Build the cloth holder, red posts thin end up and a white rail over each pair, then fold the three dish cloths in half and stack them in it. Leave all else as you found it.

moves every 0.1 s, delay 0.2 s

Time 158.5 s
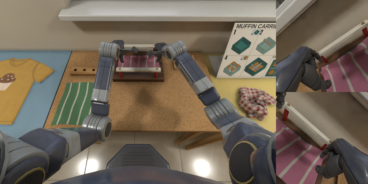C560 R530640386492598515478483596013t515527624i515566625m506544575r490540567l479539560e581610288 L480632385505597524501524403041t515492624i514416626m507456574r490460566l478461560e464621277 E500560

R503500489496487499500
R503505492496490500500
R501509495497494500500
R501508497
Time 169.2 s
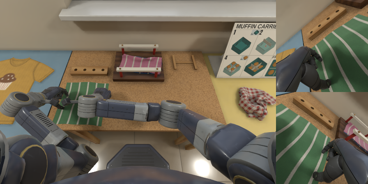C560 R454652319495600500503500600039t515509624i515584625m506543574r490540566l479539560e534612289 L405652321505600500497500400039t515490624i515416625m507456574r490460566l478461560e451631250 E500560

hold
Rt501500500 Lt500496500i501505500
Lt500496500
hold
Ri500499500 Lt500496500i501500500
Rt501507500i501494500m500500499l500500499
Rt501513499i501487499m500500497r500500497l500500497 Lt500496500
R501501498t501517498i502483498 Lt500501500i500501500
Rt501516498i502483498m500500497r500500497 Lt500494499i500508500m500500499r500500499l500500499
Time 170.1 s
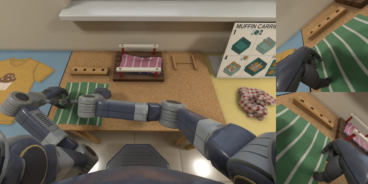C560 R454652320495600500503500600035t515512624i515580625m506543573r490540565l479539558e534612289 L405652321505600499497500400035t515486625i515416625m507456574r490460566l478461560e451631250 E500560

Rt500514498i501486498m500500497r500500497l501501498 Lt501488498i501514499m500500497r500500497l501500497
Rt500511499i500489498m500500497l501501498 Lt501484498i502518499
Rt500509499i500490498m500500497r500500497l501501498 Lt501486498i502517498m500500497r500500497l501499497
Rt501508499i501492499m500500497r500500497l500500498 Lt500489498i501515497m500500497r500500497l501499497
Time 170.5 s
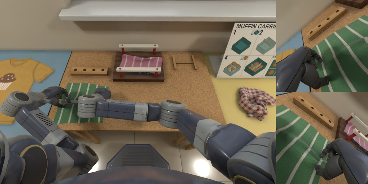C560 R454652319495600500503501600010t516528622i516564623m506543569r490540562l479540556e534612288 L405652321505600500497500400024t516478623i515422625m507456572r490460564l479461558e451631250 E500560

Rt500508498i501494499m500500497l500500498 Lt500491498i501512497m500500497
Rt500507499i501494499m500500497r500501497l500500498 Lt499504503i499499502m500500504r500500504l500501504
Rt500506499i500494499l500501498 L501499499t499506503i499496503
Rt500506499m500501498 Lt499504502i499497502
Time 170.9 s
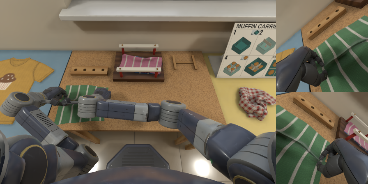C560 R455652319495600499503501600000t516537621i517554622m506543565r490540559l479540553e534612288 L405652321505600499497499400002t516464621i516438622m507456569r490460561l479460555e452631250 E500560

Rt500507498i501493498r500501499l500501499 Lt499498501i499501501
Rt500508498i501492498m500502499l500501499 L501499499r500500501
Rr499502499 Lt500496501i500502501
Rt500509497i501491497 L500500500t500495500i500504500
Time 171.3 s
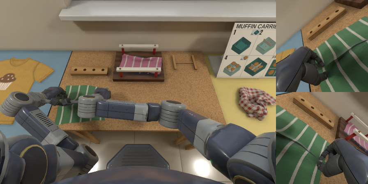C560 R454652319495600499503501600000t516538622i517554623m506544563r490541557l478541551e534612289 L405652321505600499497499400007t515468624i516437625m507456574r490460566l479461560e451631250 E500560

Rt500510497 Lt500494500i500505500
Ri502491497 Lt500493500i500506500
Lt500494500i501506500
Rt501511496i502490496 Lt500493499i501508499
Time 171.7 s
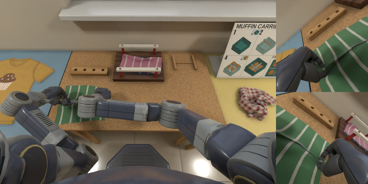C560 R454652319495600499503501600000t516537623i517553623m506545563r490543556l478542551e534612288 L405651321505600499497499400000t515463625i515440626m507456574r490460566l479461560e451631250 E500560

Rt500511496 Lt500493499i500504499
Lt500493499
Ri501490496 Li501507498
L501500498t501491496i502513496m500500499r500500499l500499499
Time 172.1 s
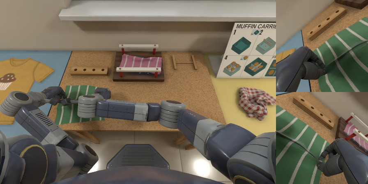C560 R454652319495600500503501600000t516537623i517553624m506545563r490543556l478542551e534612289 L405651321505600499497500400000t515459625i515441627m507456574r490460566l479461560e451631250 E500560

L501500499t502486494i503519494m500500497r500500497l500500497
Lt502483493i503520493l501500497
Lt502483494m500500497r500500497l501500497
Lm500500497r500500497l501499497
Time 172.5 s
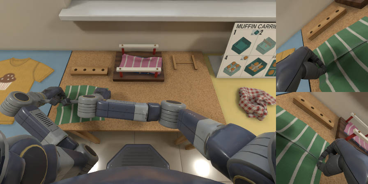C560 R454652319495600499503501600000t516537623i517553624m506545563r490543556l478542551e534612288 L405652321505600499497499400000t515456624i519447626m507456572r490460564l479461557e451631250 E500560

Lt503488495i495512494m500500497r500500497
Li496506497m500500497r500500497l500500498
Li496506497m500500497r500500497l500500498
Lm500500497l500500498
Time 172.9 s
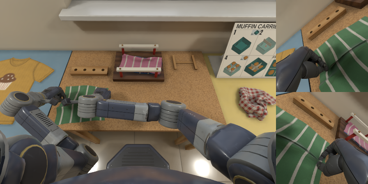C560 R454652319495600499503501600000t516538623i517553624m506545563r490543556l478542551e534612288 L405652321505600499497499400000t512448622i522457623m507455569r490460560l479460554e451631250 E500560

Li498509496m500500497r500499498l500499498
Lm500500497
Lm500500497r499499499l500499499
Lt509489497i502510495m500500497r499499499l500499499
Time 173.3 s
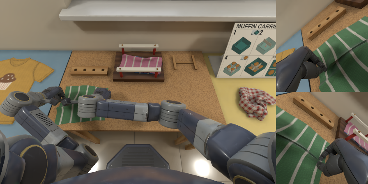C560 R454652319495600499503501600000t516538623i517553624m506545563r490543556l478542551e534612288 L405652321505600499497499400000t508448621i518455623m506454567r491460558l479460552e451631250 E500560

hold
Lr500499499
Lr500498499
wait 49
L501495499t509491497i501507497m500501499
L501491499t508508502i499491502m500501501r500502502l500500502
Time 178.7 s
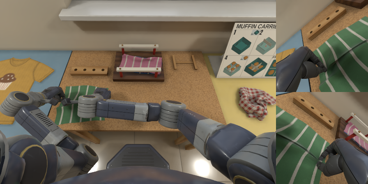C560 R454652319495600499503501600000t516538623i517553624m506545563r490543556l478542551e534612288 L405652321505600499497499400000t507449622i518457623m506453566r490457556l478459551e451631250 E500560

L501490499t505526504i498475504m500503505r500501505l500501503
L501492499501500500500t504537503i496463503m500504507r500502509l501502507
L501496498t505533503i497462503m500502507l500501504
L500498497t504522499i499479499
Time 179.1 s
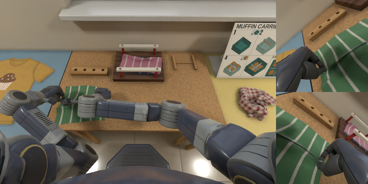C560 R454652319495600499503501600000t516538623i517553624m506545563r490543556l478542551e534612288 L405648321505600499497500400000t509461624i517444625m506455569r490458559l478459553e451631251 E500560

L500499497r500500502l500500502
L501499497
L501499497
L500498497
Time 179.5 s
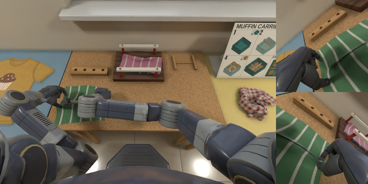C560 R454652319495600499503501600000t516538623i517553624m506545563r490543556l478542551e534612288 L405648320505600500497500400039t515490625i515415625m506457574r490460566l478460558e451631251 E500560

L500498497l501500501
L501499497
L501499497
L501499497
